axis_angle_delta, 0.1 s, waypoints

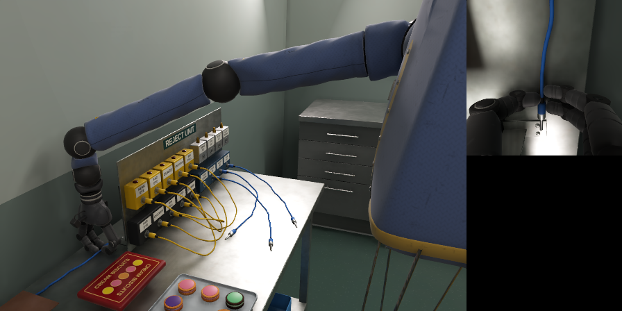R 941 33 2, 0 -3 -100, 100 -9 0, 6, tips 0 -18 158, 15 8 159, -15 14 160. Base. Camera 148 821 689, 37 -86 -35, -92 -39 -2

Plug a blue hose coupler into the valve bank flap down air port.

position: -0.2 0.0 -0.3; rotation: 0.20 0.21 -0.96 0.8; gripper: 0.5; thumb: 0.0 0.0 0.1; index: 0.0 -0.3 0.0; middle: 0.0 0.0 0.0
base: 0.0 0.0 0.0
